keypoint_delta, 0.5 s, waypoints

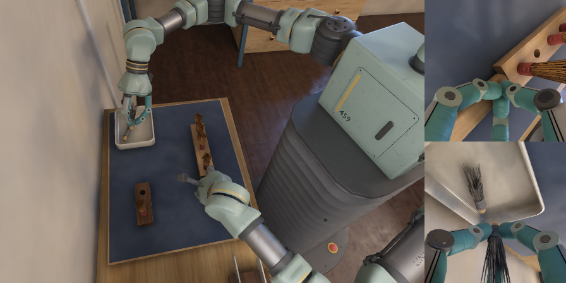R -209 668 523, -16 87 -48, 70 -24 -67, 11, tips 0 -13 146, 10 6 146, -13 7 146. L 29 718 341, -13 81 57, -15 -58 80, 3, tips 0 13 147, 7 3 141, -7 4 141. Base. Camera 756, 4 83 56, 100 -5 0

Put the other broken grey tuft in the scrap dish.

R495538489508497493493503507t500510495i485494491m514494492 L500512501504505494504499501t500495498i499490503m502490503 B500500500
